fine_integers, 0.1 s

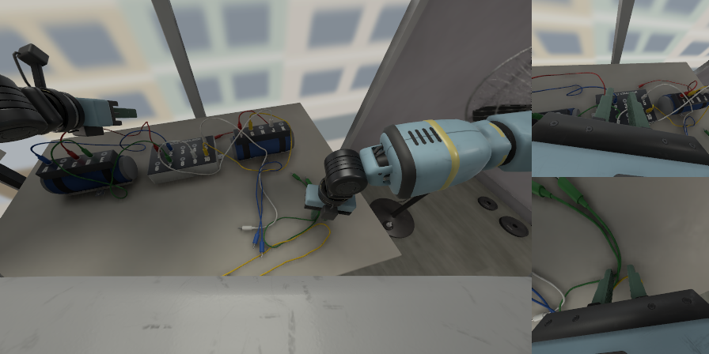R 398 -157 821, 1 -2 -100, -18 -98 1, 25. L 566 345 1046, 81 -7 -58, -9 -100 0, 25. Base. Head 0 54. Camera 186 0 1304, 59 0 -81, 0 -100 0
39760,-15663,82105,31129,-2877,236,2475,56611,34522,104628,27509,-1283,14245,2525,0,0,0,-9,9442

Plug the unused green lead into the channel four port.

39697,-15657,84780,31129,-2873,241,2474,56605,34522,104633,27507,-1283,14245,2525,15,-14,-5,-9,9437
